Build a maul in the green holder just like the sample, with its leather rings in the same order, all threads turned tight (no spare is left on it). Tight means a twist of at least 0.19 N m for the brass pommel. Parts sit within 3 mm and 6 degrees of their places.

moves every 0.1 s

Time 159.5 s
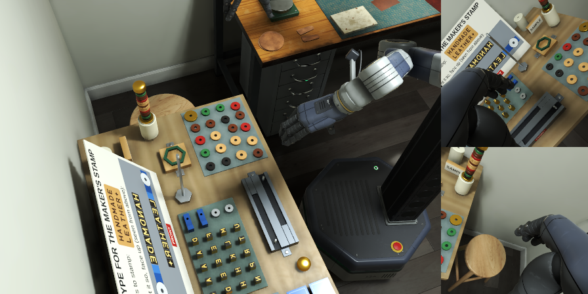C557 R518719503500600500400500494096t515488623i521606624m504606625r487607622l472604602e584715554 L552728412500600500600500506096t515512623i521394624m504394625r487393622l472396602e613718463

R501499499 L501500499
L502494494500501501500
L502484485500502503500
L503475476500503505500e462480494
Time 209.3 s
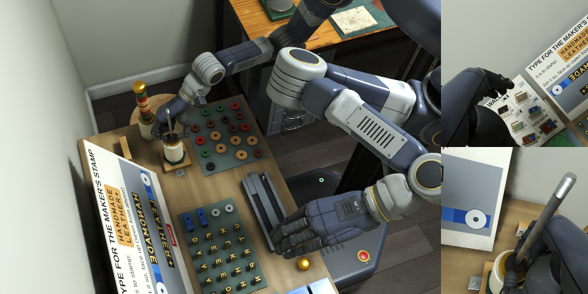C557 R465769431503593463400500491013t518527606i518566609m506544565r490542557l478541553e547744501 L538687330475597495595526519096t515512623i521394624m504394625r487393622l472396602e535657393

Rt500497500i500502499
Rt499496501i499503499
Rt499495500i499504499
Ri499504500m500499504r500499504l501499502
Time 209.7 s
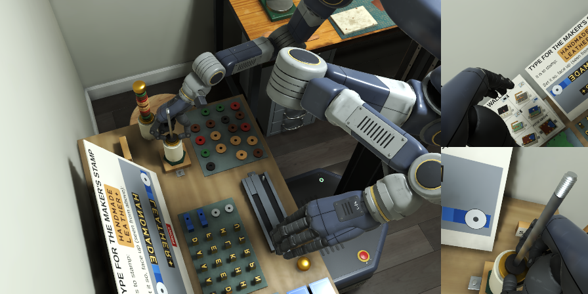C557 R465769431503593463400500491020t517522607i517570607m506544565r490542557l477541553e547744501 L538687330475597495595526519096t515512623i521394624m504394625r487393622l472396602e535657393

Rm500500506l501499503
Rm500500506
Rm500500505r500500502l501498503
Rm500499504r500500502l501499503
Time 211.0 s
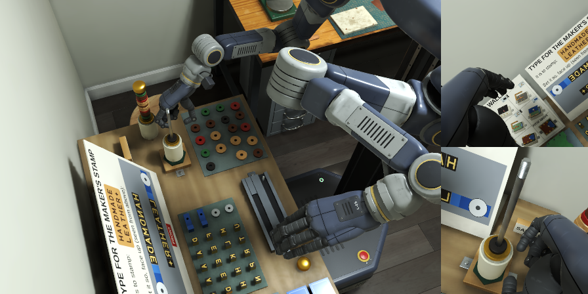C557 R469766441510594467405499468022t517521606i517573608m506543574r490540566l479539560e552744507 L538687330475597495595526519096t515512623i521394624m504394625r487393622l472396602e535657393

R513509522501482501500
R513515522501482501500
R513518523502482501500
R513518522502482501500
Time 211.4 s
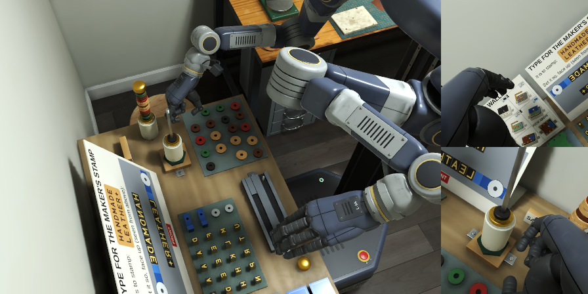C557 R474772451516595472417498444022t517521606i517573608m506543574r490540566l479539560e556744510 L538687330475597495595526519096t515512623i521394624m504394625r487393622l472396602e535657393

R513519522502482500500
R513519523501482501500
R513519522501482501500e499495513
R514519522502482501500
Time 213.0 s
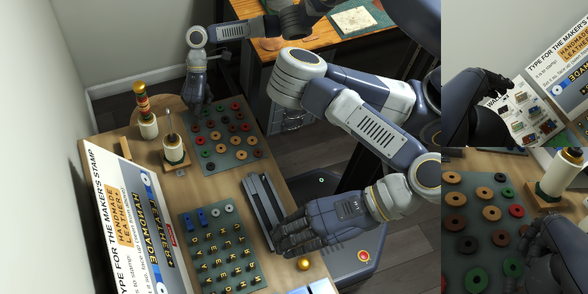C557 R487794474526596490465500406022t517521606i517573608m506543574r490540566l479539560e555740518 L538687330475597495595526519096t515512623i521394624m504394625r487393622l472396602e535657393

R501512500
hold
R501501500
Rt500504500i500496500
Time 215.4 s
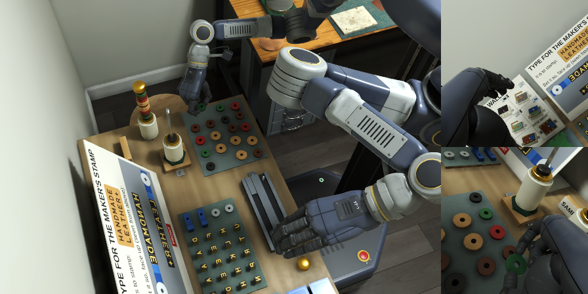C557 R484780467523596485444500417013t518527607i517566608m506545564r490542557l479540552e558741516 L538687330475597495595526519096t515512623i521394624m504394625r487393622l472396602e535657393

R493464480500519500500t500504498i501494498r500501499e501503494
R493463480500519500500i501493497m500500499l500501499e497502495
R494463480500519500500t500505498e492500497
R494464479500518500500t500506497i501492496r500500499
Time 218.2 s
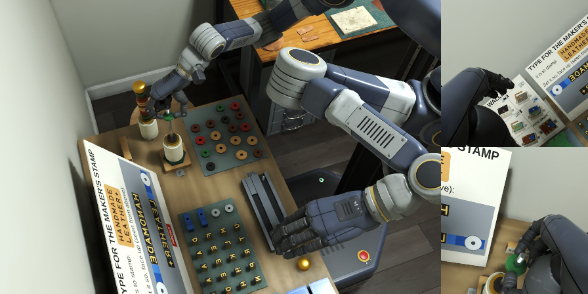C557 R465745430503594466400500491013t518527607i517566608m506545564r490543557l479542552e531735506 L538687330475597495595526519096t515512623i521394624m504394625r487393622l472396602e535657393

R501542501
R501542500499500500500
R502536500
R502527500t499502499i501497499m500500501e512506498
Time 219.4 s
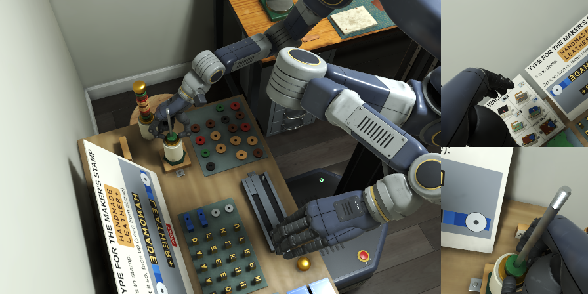C557 R465767430503593464400500491022t517521607i517573608m506543568r490542559l478541554e544742504 L538687330475597495595526519096t515512623i521394624m504394625r487393622l472396602e535657393

Rm500500505
Rm500500503r500500502l500500502
Rm500500502r500500502
Rr500500502
Rm500500501r500500502l500500501
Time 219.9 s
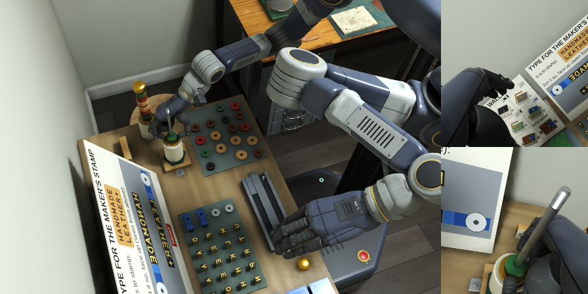C557 R465767430503593464400500491022t517521606i517573608m506543574r490541564l478540558e544742504 L538687330475597495595526519096t515512623i521394624m504394625r487393622l472396602e535657393

hold
R502499502t500501500i500499500r500499502l501499502
R504493507500497500500l501499501
R507487513500493501500
R512484517501488501500
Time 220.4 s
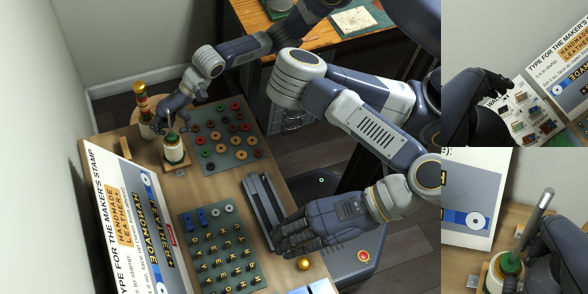C557 R466764433505593464401499486021t517522606i517572608m506543574r490540566l479539559e546742506 L538687330475597495595526519096t515512623i521394624m504394625r487393622l472396602e535657393

R517485517501483501500
R519488517501481501500
R519493516501481500500
R519502516501481501500e509497513
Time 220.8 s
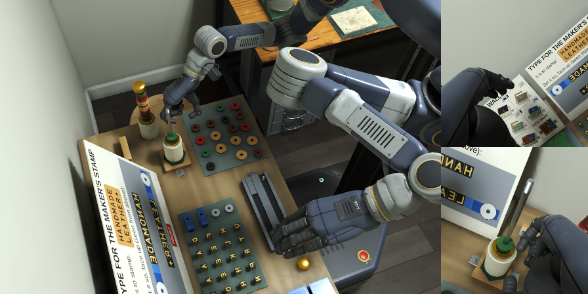C557 R474759441512594468408498460021t517522606i517572608m506543574r490540566l479539559e550742511 L538687330475597495595526519096t515512623i521394624m504394625r487393622l472396602e535657393

R520510516501481501500
R520517517501481501500
R520521516501481500500
R519522516502481500500
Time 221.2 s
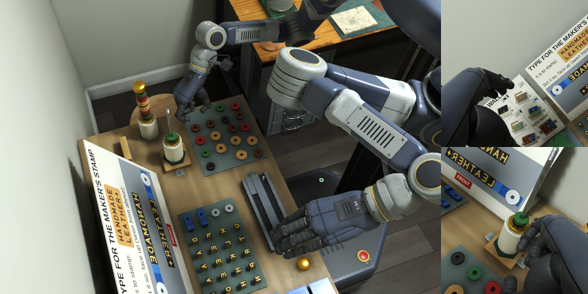C557 R482766448519594473423498436021t517522606i517572608m506543574r490540566l479539559e557742514 L538687330475597495595526519096t515512623i521394624m504394625r487393622l472396602e535657393

R519522516502481501500
R519522516501481501500
R520522516501481501500
R520522516501481501500e503496509
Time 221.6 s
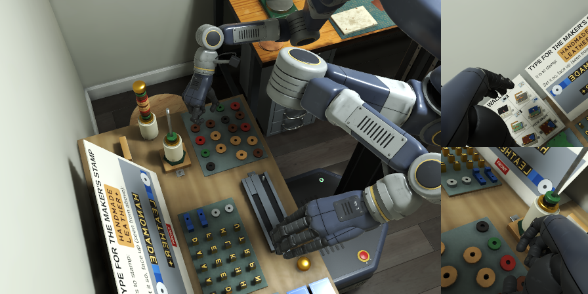C557 R490776456524595482445498417021t517522606i517572608m506543574r490540566l479539559e561742516 L538687330475597495595526519096t515512623i521394624m504394625r487393622l472396602e535657393

R520522516501481501500
R520522516502481501500
R519521516502482501500
R519520515501482501500
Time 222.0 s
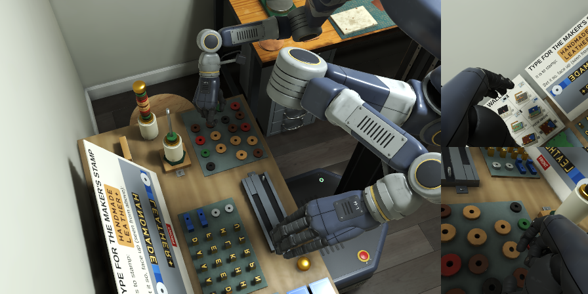C557 R498786463527596491470499405021t517522606i517572608m506543574r490540566l479539559e562740519 L538687330475597495595526519096t515512623i521394624m504394625r487393622l472396602e535657393

R517518513501484501500
R510510508501491500500
R504503503
hold
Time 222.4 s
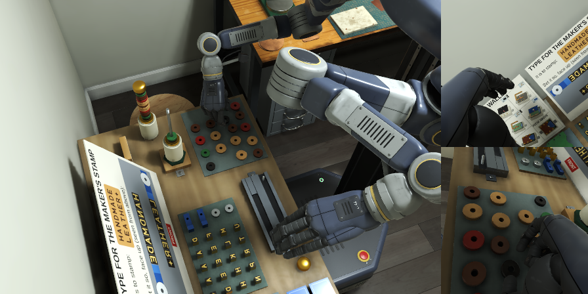C557 R503791467527596496485500401021t517522606i517572608m506543574r490540566l479539559e562740520 L538687330475597495595526519096t515512623i521394624m504394625r487393622l472396602e535657393

hold
R501499499
hold
hold
R501499499
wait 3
R501506500500499501500
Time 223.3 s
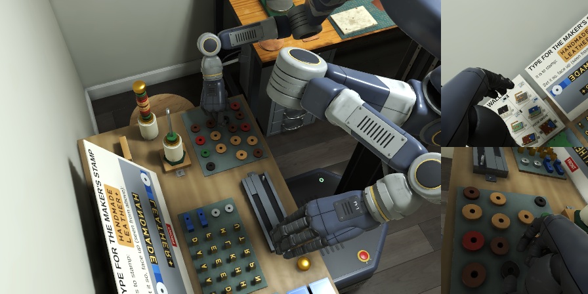C557 R503791467528596496485500401021t517522606i517572608m506543574r490540566l479539559e562740520 L538687330475597495595526519096t515512623i521394624m504394625r487393622l472396602e535657393

R501512500
R501514500500500500500
R501512500
R501507500
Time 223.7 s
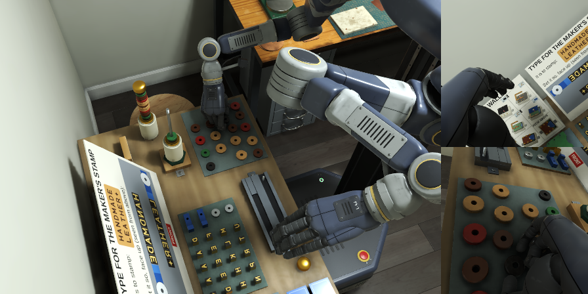C557 R503797467527596496485500401021t517522606i517572608m506543574r490540566l479539559e562741519 L538687330475597495595526519096t515512623i521394624m504394625r487393622l472396602e535657393

hold
hold
Rt500504500i500496500 L501500500
Ri500495500
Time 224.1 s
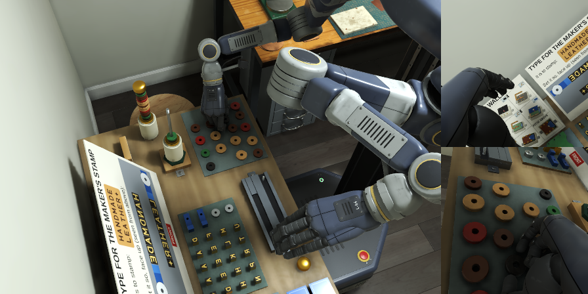C557 R503797467527596496485500401018t517523606i517570608m506543574r490540566l479539559e562741519 L538687330475597495595526519096t515512623i521394624m504394625r487393622l472396602e535657393

hold
Rt500503500i500495500
R502500500i501495500
hold
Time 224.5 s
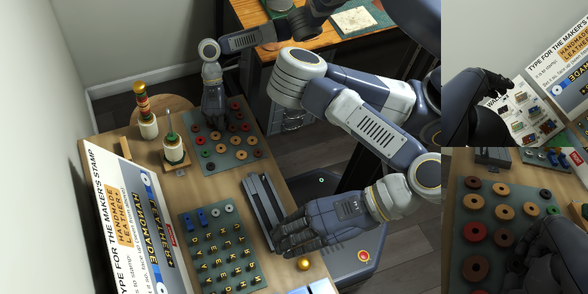C557 R503797467527596496485500401013t517526606i518565608m506543574r490540566l479539559e562741519 L538687330475597495595526519096t515512623i521394624m504394625r487393622l472396602e535658393

Rt500500499i500498499
Rt500503499i500496498m500500497r500500497l500500498
Rt501506498i501494497
Rm500500497r500500497l501500497
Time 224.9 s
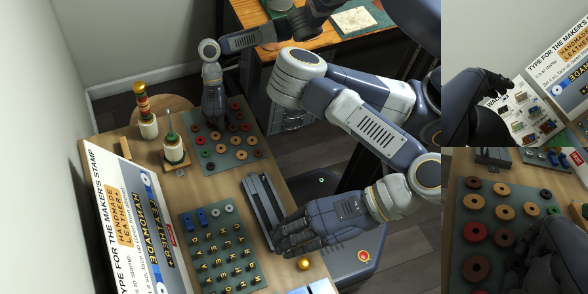C557 R503797467527596496485500401012t517527606i518565608m506543571r490540563l479539558e562741519 L538687330475597495595526519096t515512623i521394624m504394625r487393622l472396602e535658393

Rt500507498i501491497m500500497r500500497
Rt500505498i501492497m500500497l501501498
Rt500506498m500500497r500500497l500500498
R501499500i502491496m500500497r500500497l500500498
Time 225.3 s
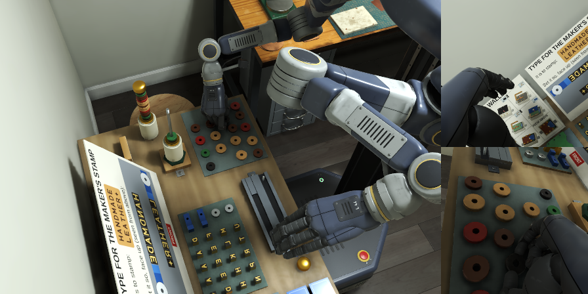C557 R503797467527596496485500401012t518527606i517565608m506543568r490540560l479540555e562741519 L538687330475597495595526519096t515512623i521394624m504394625r487393622l472396602e535657393

R500493499m500500497l500500498
R499486498500501500500t500505498i501492497m500500497r500501497l500501498
R495478494500508500500t500503498i501495498m500500497l500501498e501498503
R490472490500515500500t500502498m500501498
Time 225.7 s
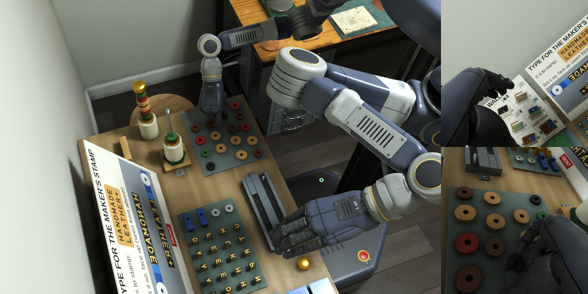C557 R501790465527596494477500403012t518527607i518565608m506543564r490541557l479541552e562740520 L538687330475597495595526519096t515512623i521394624m504394625r487393622l472396602e535657393

R487469488500518500500i501495498m500501500r499502500l500501500
R487468486500519500500t499502499
R486468486500520500500
R486468486500519500500
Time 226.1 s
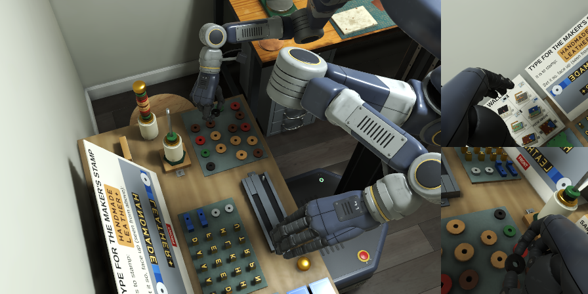C557 R494776459524596487450500413012t517527607i518565608m506544564r490543557l478541552e563741517 L538687330475597495595526519096t515512623i521394624m504394625r487393622l472396602e535657393

R486468486499519501500
R487468486499519501500
R487468486500519500500
R486468486500520500500
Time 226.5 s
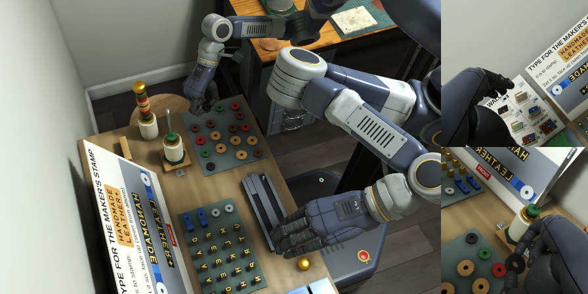C557 R488762453519596480427500431012t517527607i518565608m506544564r490543557l478541552e560742515 L538687330475597495595526519096t515512623i521394624m504394625r487393622l472396602e535657393

R486469486500520500500e480496503
R487469487500519500500e476493504
R487468487500519500500
R487468486500520500500
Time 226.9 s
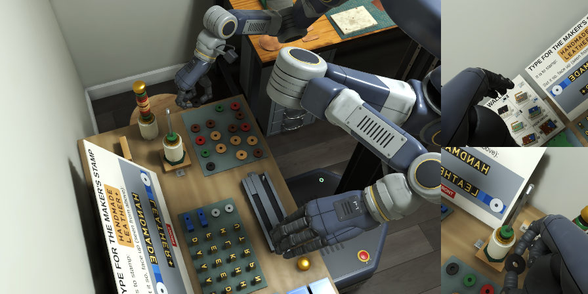C557 R481748446512596476411500455012t517527607i518565608m506544564r490543557l478541552e550740516 L538687330475597495595526519096t515512623i521394624m504394625r487393622l472396602e535657393

R487469485500520500500t500503498
R486469485500519500500i501494498l500500499
R486470485500519500500t501504498i501493497m500500499r500500499
R485473484499518501500t500505498i501492497
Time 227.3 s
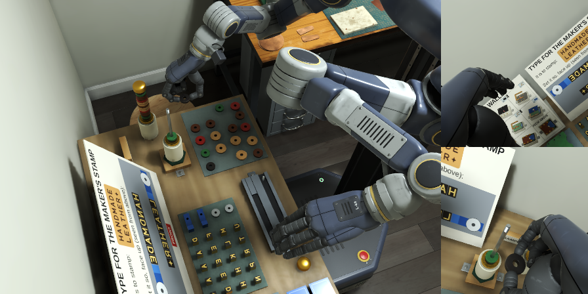C557 R474735440505596473402500483012t518527607i518565608m506544564r490543557l478541552e533733513 L538687330475597495595526519096t515512623i521394624m504394625r487393622l472396602e535657393

R480481480499512501500t500506497i501491496e463480487
R477490477500505500500i501492497m500501499r500501499
R482499482t500503498i501495498
R490506489
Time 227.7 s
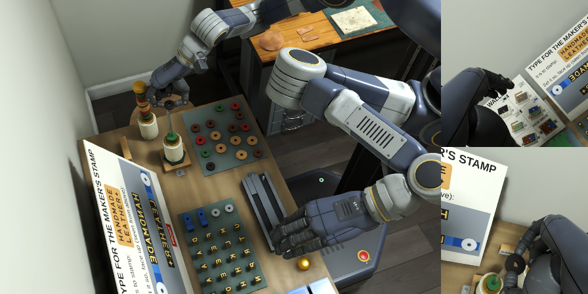C557 R465733431503596473400500490013t518527607i517565608m506545563r490543556l478541551e521727507 L538687330475597495595526519096t515512623i521394624m504394625r487393622l472396602e535657393

R496505496t500502499m500499501
R500502499r500499501l501500501
Rm500499502
hold
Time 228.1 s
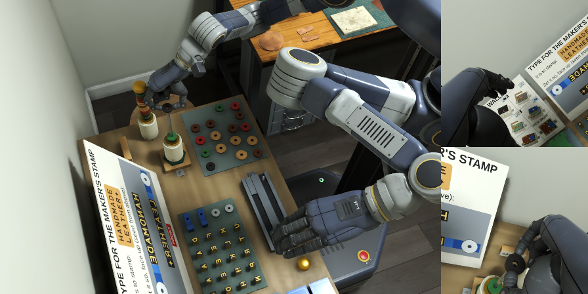C557 R465734430503596473400500490012t518527607i518565608m506544564r490542557l478541552e521727506 L538687330475597495595526519096t515512623i521394624m504394625r487393622l472396602e535657393

hold
hold
hold
R502499501
hold
